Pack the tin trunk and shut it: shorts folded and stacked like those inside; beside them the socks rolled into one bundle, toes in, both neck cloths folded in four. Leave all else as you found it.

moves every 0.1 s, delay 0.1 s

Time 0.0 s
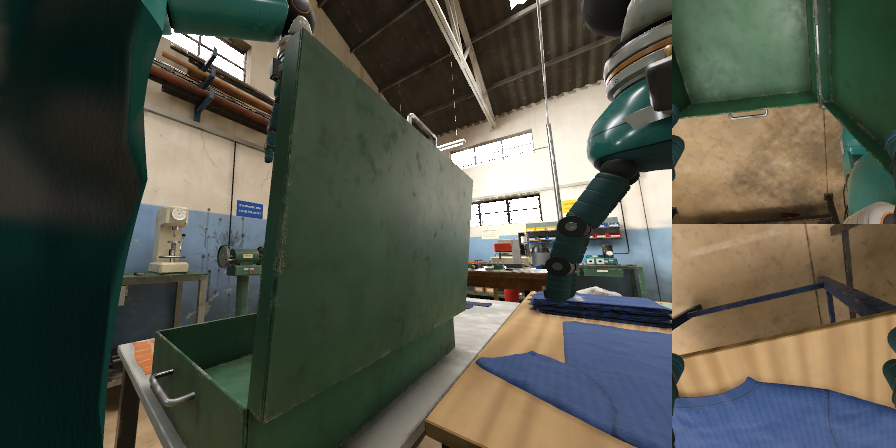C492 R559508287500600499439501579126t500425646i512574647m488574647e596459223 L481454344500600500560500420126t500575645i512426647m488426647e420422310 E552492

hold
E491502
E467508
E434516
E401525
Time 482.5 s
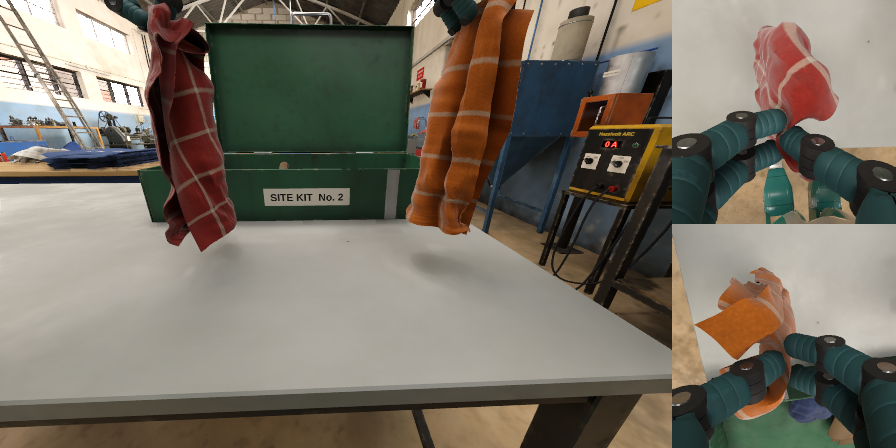C521 R534473322486599500401486497000t500493643i512508644m488508645e604440287 L456474323514599501599486502000t500506644i512493645m488493646e391440281 E499520

hold
hold
hold
hold
R499499501501497500500 L499499500500503501500
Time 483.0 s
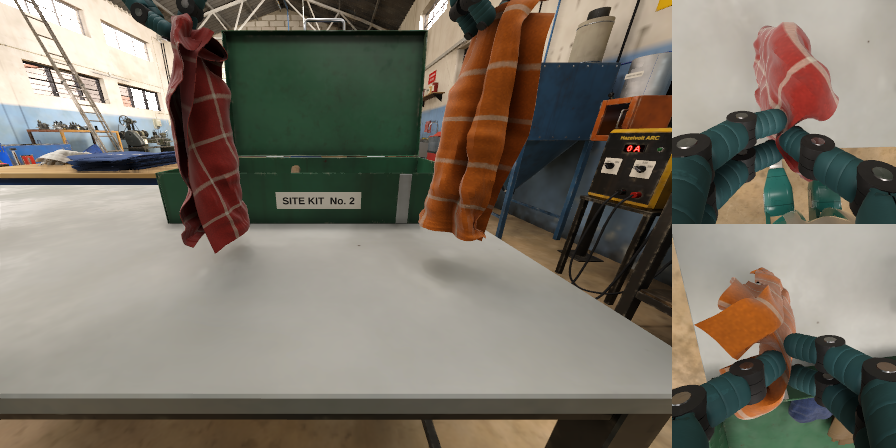C520 R536474321486599500401486500000t500493643i512508644m488508645e605440285 L459474324514599500599486500000t500506644i512493645m488493646e392440284 E500520

R498498502501494499500 L498497500501506501500
R497496502502491498500 L497495501502509501500
R496494502503488498500 L496495501502511502500
R496494502503487498500 L496494501502513502500
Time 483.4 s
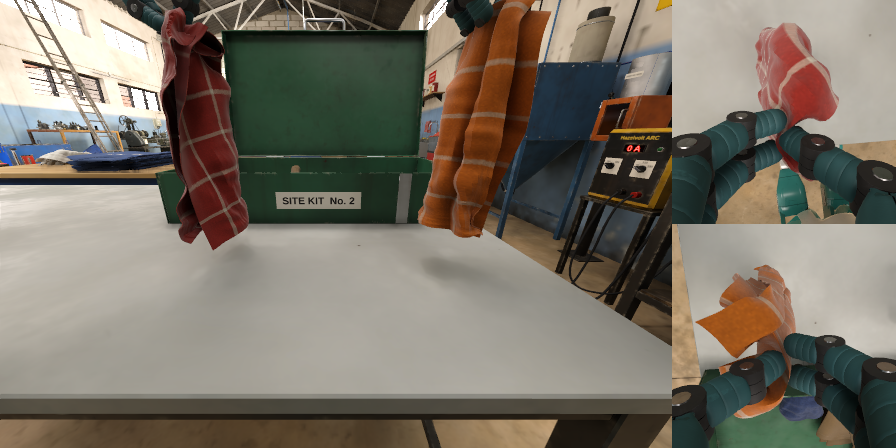C520 R535472322488599501401488489000t500493643i512508644m488508645e604440286 L457473325513599501599488490000t500506644i512493645m488493646e392440284 E500520

R496494503502487498500 L496494502503513502500
R496494503502487498500 L496494502503513502500
R496494503503487498500 L496494501503513502500
R496495503503487498500 L496494501502513502500
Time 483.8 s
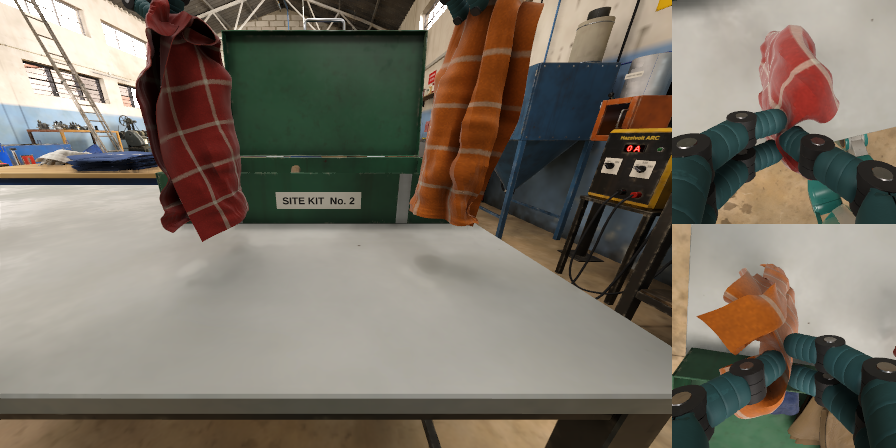C520 R534470323490600502405492470000t500493643i512508644m488508645e600439288 L456470325510600503595492470000t500506644i512493645m488493646e393439284 E500520

R496494502503487498500e494494501 L496494501502513502500e499492496
R497494502503487498500e496490499 L496495501503513502500e499489494
R496494502503487498500e496488498 L495494501503513502500e498492495
R496494503503487498500e494491500 L496494501503513502500
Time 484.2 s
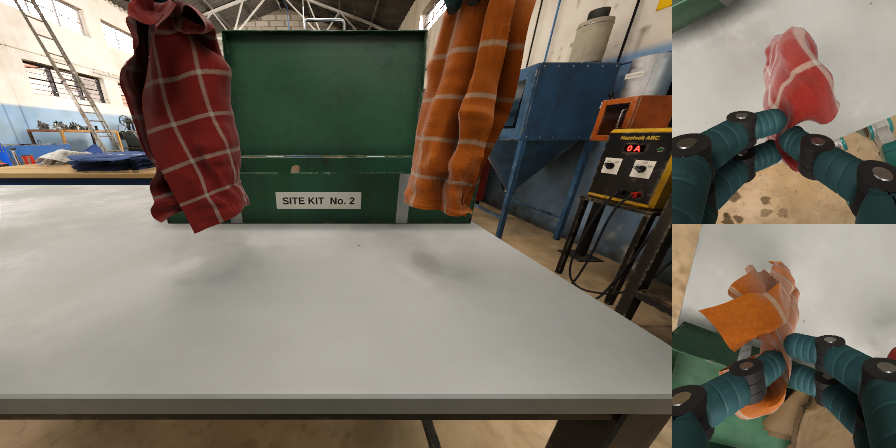C520 R532467324493600505413496451000t500493643i512508644m488508645e598437288 L454468326507600505588496452000t500506644i512494645m488493646e393437283 E500520

R496494503503487498500e494494501 L496494501502513502500
R496495503503487498500 L495495501502513502500e499494496
R496494503503487498500e495493500 L495494501503513502500e498490493
R497494502503487497500e496490498 L496494501503513502500e499493495
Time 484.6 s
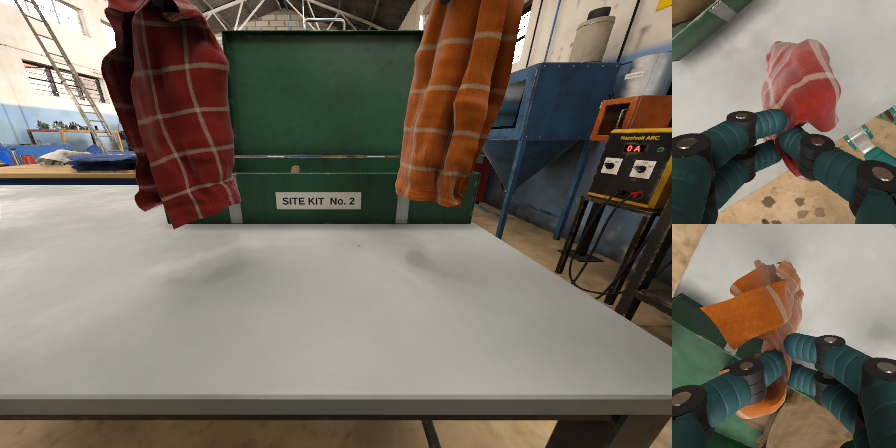C520 R530465325494600508424501435000t500493643i512508644m488508645e596434288 L452465326505600507577501436000t500506644i512494645m488493646e392435281 E500520

R496494502503488497500e495492499 L496494501503513502500
R496494503503488497500e494495501 L496494501503512503500
R496494503504488497500 L496494501504512503500
R497494502504487497500 L496494501504512503500
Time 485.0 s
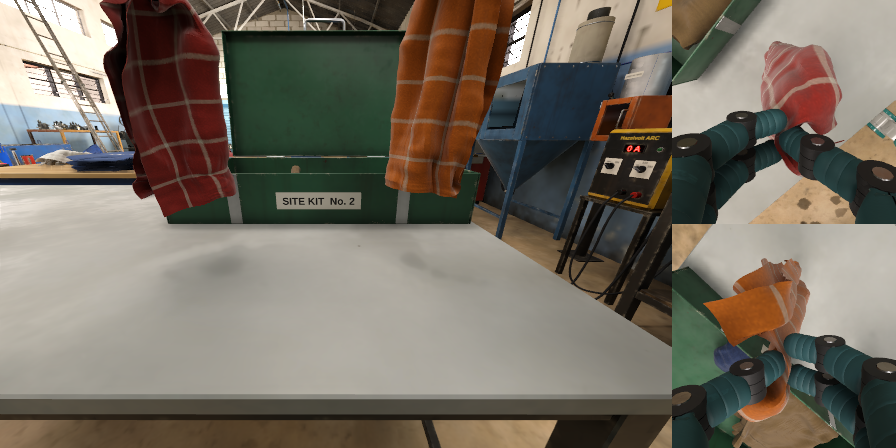C520 R529462327497599512438507422000t500493643i512508644m488508645e593431288 L450463327503599512563507422000t500506644i512494645m488493646e392433280 E500520

R497494502504487497500e496492498 L496494501504512504500e498495496
R496494503504488497500e496488495 L496494501504512504500e497491493
R496493502504488497500e496490497 L496494501503513503500e498493493
R496494502504488496500 L496494501503513503500
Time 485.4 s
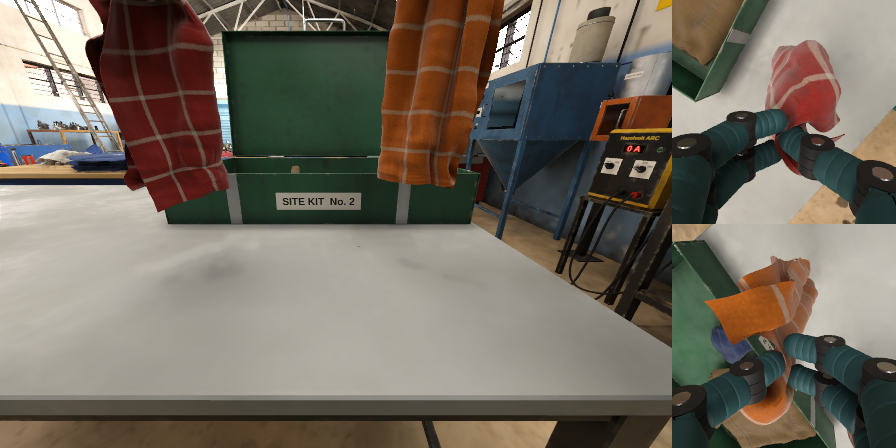C520 R527460328499599517454515412000t500493643i512508644m488508645e592428287 L448460328501598517547515413000t500506644i512494645m488493646e391431278 E500520

R496494502504488496500 L496494501504512503500
R496494502504487497500 L496494501504512503500
R497494502504487497500 L495494501504512503500
R497494502504488497500 L495494501504513504500
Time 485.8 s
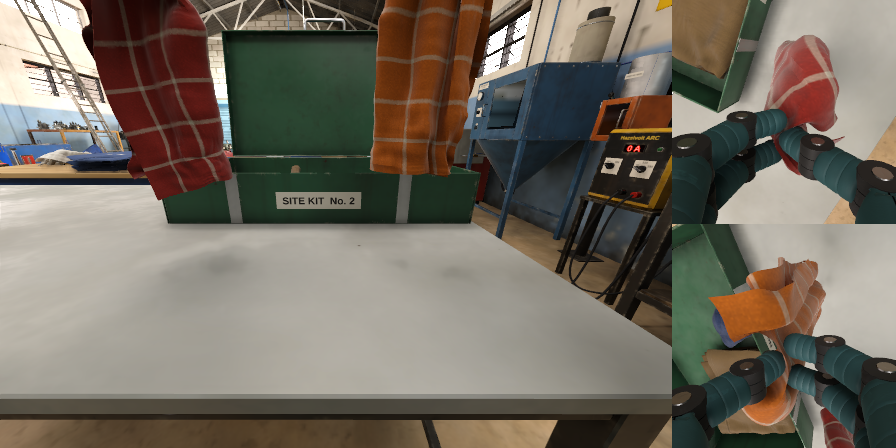C520 R526457329500597523473522406000t500493643i512508644m488508645e590427288 L446457328500597523529522407000t500506644i512494645m488493646e390430276 E500520

R496494503504488497500 L496494501503513504500
R496494503504488497500 L496494501503512503500
R497494502504488497500 L496494501504512503500
R498495502503490497500 L497496501503510503500
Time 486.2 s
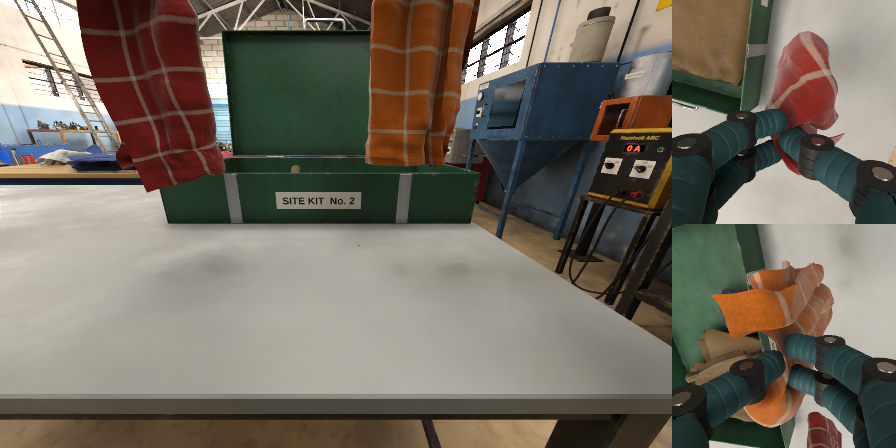C520 R524454330500596528491528404000t500493643i512508644m488508645e589426288 L444454329499596528510528404000t500506644i512494645m488493646e388430275 E500520

R498497501502493498500 L498497500502507502500
R499499501501496499500 L498498500
hold
R500500500 L500500500500500500500
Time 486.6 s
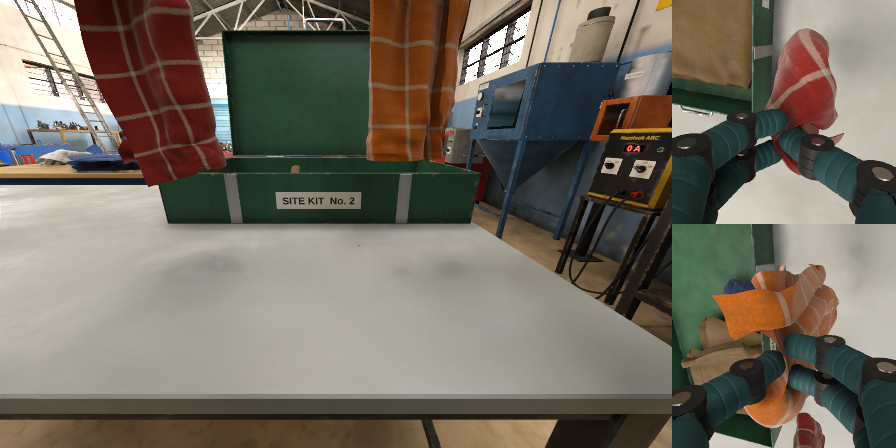C520 R524453331500595531501531405000t500493643i512508644m488508645e589426288 L443453329500595531500531405000t500506643i512494645m488493646e387430274 E500520

hold
hold
hold
hold
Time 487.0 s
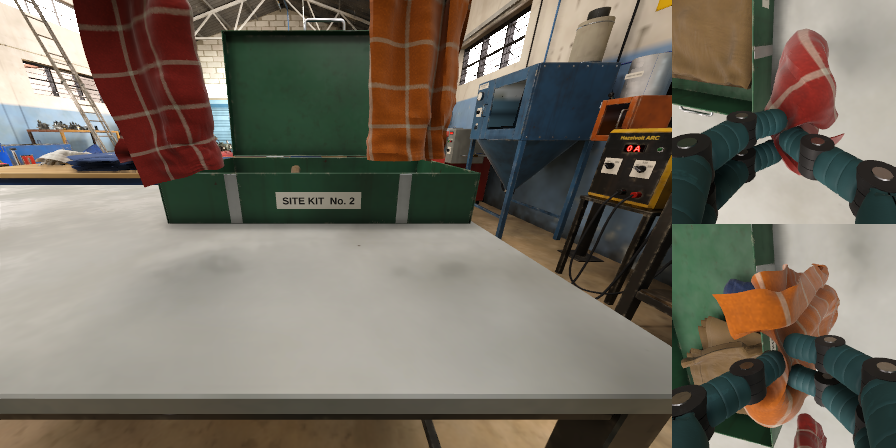C520 R524453331500595531501531405000t500493643i512508644m488508645e589426288 L443453329500595531500531405000t500506643i512494645m488493646e387430274 E500520

hold
hold
hold
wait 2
B502497500
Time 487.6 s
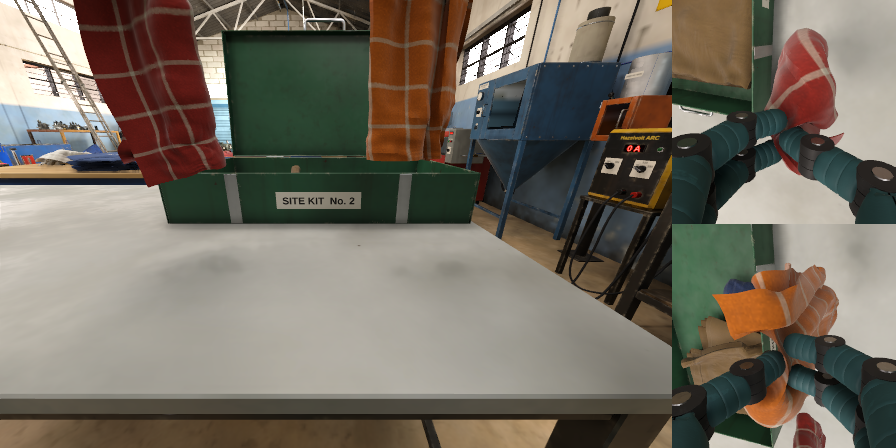C520 R524453331500595531500531405000t500493643i512508644m488508645e588426288 L444453329500595531500531405000t500506643i512494645m488493646e387430274 E500520

B504495500
B504495500
hold
hold
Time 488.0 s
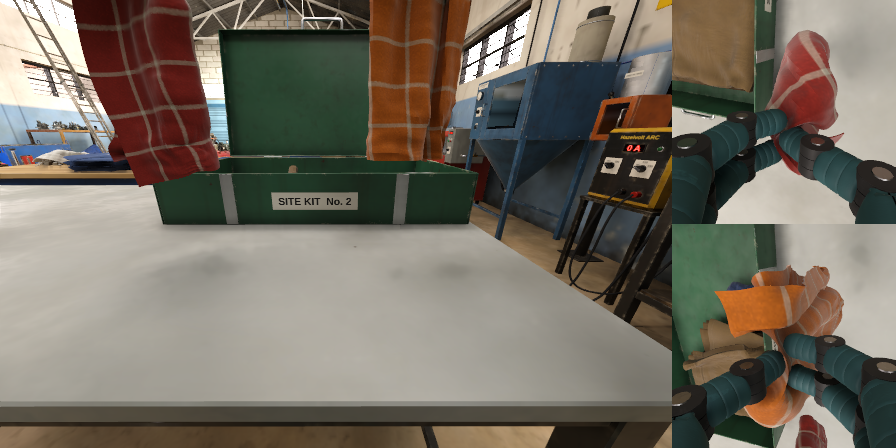C521 R524453331499595531500531405000t500493643i512508644m488508645e588426287 L444453329499595531500531405000t500506643i512494645m488493646e387430273 E500520

B501499500
B502498500
B503497500
B503496500
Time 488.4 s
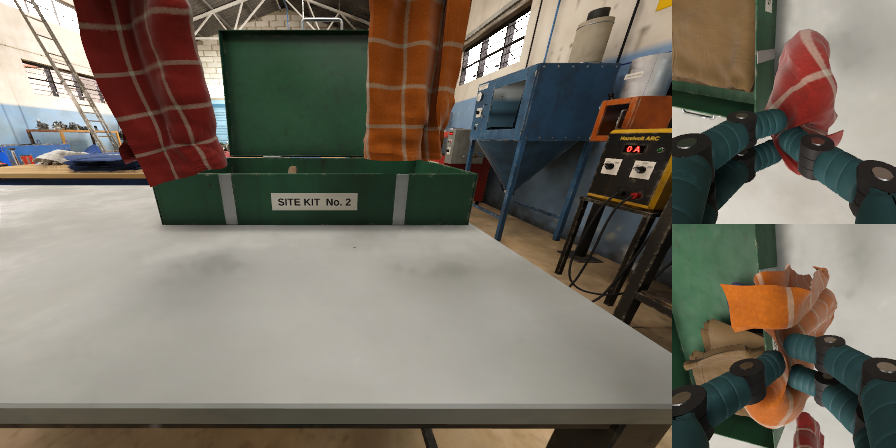C520 R524453331500595531500531405000t500493643i512508644m488508645e588426288 L444453329500595531500531405000t500506643i512494645m488493646e387430274 E500520

B504495500
B504495500
B504495500
L500500501 B505494500
